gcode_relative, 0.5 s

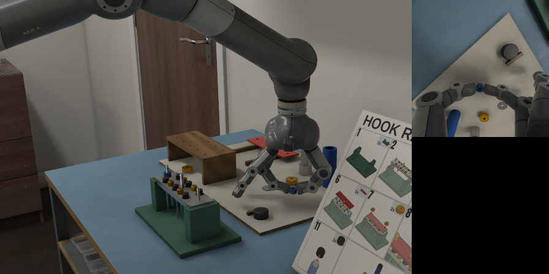R 720 -243 38, 0 0 -100, -68 73 0, 12, tips 0 -20 157, 30 114 166, 0 15 160, -30 115 165. Base. Camera -24 -1138 540, 49 82 -31, 85 -53 -5

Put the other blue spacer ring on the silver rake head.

G91 G1 X-77.8 Y-3.0 Z68.1 A0.2 B0.1 C9.7 S0.0
M100 (index) 0.0 -3.6 2.4
M100 (ring) 0.0 -3.1 2.0
